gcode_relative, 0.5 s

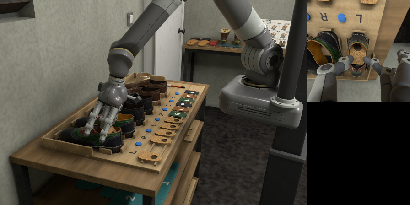R 519 357 127, 21 4 -98, -19 98 0, 28, tips 0 -27 176, 30 112 167, 0 24 178, -30 112 166. Base. Camera -135 1151 641, 46 -80 -39, -86 -50 2

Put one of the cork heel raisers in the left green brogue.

G91 G1 X-1.4 Y-0.6 Z-6.1 A0.0 B0.0 C0.0 S13.1
M100 (index) 0.0 1.0 -0.5
M100 (ring) 0.0 0.9 -0.6
